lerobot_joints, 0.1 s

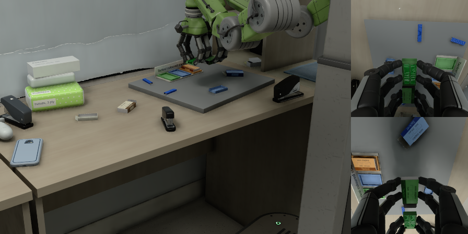R joints -18 -17 58 74 123 150 -42, 441 -60 111, -1 8 -100, -100 -1 1, 32, tips 18 -23 146, 18 25 146, -18 24 146, -18 -23 146. L joints -22 -19 67 66 119 150 -39, 441 43 127, 0 -3 -100, 100 0 0, 28, tips 18 22 146, 18 -23 146, -18 -22 146, -18 22 146. Torso joints 695. Base. Camera -645 1334 625, 62 -68 -39, -74 -67 1
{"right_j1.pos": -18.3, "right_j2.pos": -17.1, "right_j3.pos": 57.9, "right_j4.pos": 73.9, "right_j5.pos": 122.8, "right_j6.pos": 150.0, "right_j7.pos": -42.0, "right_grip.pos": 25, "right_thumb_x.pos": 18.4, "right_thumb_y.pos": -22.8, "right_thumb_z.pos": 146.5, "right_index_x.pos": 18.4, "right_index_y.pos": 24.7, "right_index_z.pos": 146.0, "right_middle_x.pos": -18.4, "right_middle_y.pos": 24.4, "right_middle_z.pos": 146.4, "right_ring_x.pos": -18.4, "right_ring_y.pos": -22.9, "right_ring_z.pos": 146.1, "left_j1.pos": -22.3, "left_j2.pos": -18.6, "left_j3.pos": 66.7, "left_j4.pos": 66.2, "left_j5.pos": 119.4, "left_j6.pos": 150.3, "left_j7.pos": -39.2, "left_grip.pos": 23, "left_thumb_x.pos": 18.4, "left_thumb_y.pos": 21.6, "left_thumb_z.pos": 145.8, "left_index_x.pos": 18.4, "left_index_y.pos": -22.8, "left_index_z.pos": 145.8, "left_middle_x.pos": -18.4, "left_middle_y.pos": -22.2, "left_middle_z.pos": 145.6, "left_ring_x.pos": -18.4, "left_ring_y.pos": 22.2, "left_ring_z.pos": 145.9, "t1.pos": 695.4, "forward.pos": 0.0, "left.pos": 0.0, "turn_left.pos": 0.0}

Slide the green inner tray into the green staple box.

{"right_j1.pos": -18.2, "right_j2.pos": -17.2, "right_j3.pos": 57.8, "right_j4.pos": 74.0, "right_j5.pos": 122.9, "right_j6.pos": 149.8, "right_j7.pos": -42.0, "right_grip.pos": 13, "right_thumb_x.pos": 18.4, "right_thumb_y.pos": -14.6, "right_thumb_z.pos": 144.0, "right_index_x.pos": 18.4, "right_index_y.pos": 12.4, "right_index_z.pos": 142.5, "right_middle_x.pos": -18.4, "right_middle_y.pos": 11.2, "right_middle_z.pos": 142.1, "right_ring_x.pos": -18.4, "right_ring_y.pos": -9.3, "right_ring_z.pos": 141.4, "left_j1.pos": -22.4, "left_j2.pos": -18.4, "left_j3.pos": 66.6, "left_j4.pos": 66.1, "left_j5.pos": 119.3, "left_j6.pos": 150.5, "left_j7.pos": -38.9, "left_grip.pos": 11, "left_thumb_x.pos": 18.4, "left_thumb_y.pos": 14.6, "left_thumb_z.pos": 143.6, "left_index_x.pos": 18.4, "left_index_y.pos": -11.4, "left_index_z.pos": 142.7, "left_middle_x.pos": -18.4, "left_middle_y.pos": -11.1, "left_middle_z.pos": 142.5, "left_ring_x.pos": -18.4, "left_ring_y.pos": 10.9, "left_ring_z.pos": 142.7, "t1.pos": 695.4, "forward.pos": -0.1, "left.pos": 0.0, "turn_left.pos": 0.0}
